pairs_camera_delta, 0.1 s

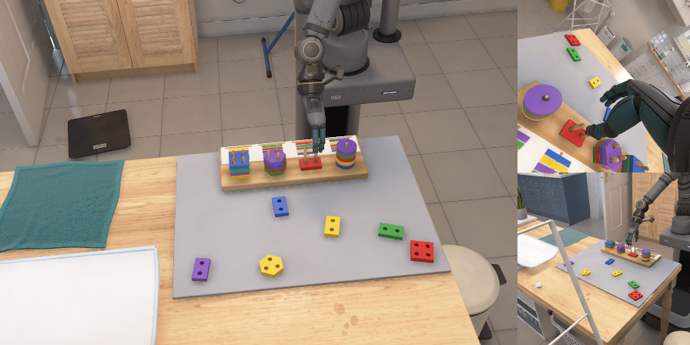R 144 -80 1386, 5 71 70, 3 70 -71, 49, tips 13 8 104, 18 70 105, 4 70 105. Base. Camera 1813, -5 -71 -70

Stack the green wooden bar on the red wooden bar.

position x=+38 y=+26 z=-37 rotation rx=+0.1 ry=+2.9 rz=+2.9 grip=+1 thumb thumb_x=+0 thumb_y=+0 thumb_z=+0 index index_x=+0 index_y=+0 index_z=+0 | base forward=+0 left=+0 turn_left=+0.0
